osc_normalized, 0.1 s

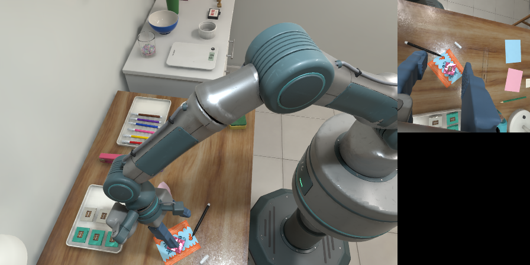R 536 302 130, -38 22 -90, 23 96 13, 70. Camera 437 478 867, 10 -58 -81, -99 -16 0

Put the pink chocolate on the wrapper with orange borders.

done
